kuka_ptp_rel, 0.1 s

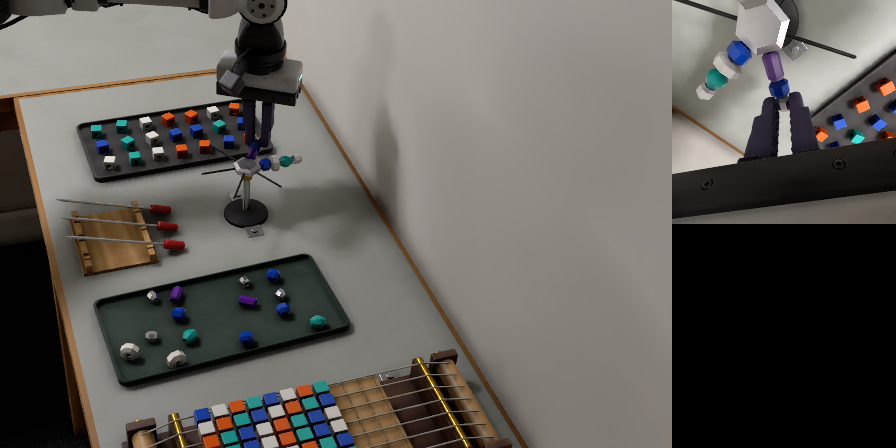R joints -47 89 90 76 91 89 102, 841 98 93, -1 -1 -100, -76 65 0, 12. Torso joints 649. Base. Camera 281 -969 930, 43 64 -64, 86 -50 7

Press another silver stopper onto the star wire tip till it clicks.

GRIP(0.0)
